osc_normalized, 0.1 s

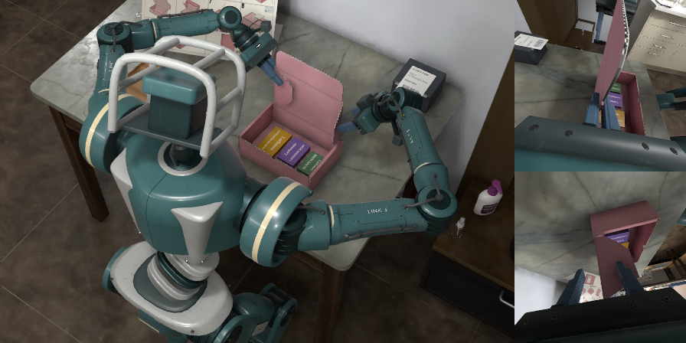R 503 -143 181, 3 64 -77, -100 6 0, 57. L 517 78 191, -6 -82 -57, -100 7 0, 6. Base. Camera -570 -594 1569, 48 33 -82, 55 -83 -1

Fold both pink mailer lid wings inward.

[-0.011, 0.074, 0.005, 0.082, -0.008, 0.006, 0.05, 0.000, 0.000, 0.000, 0.000, 0.000, 0.000, 1.00, 0.000, 0.000, 0.000]
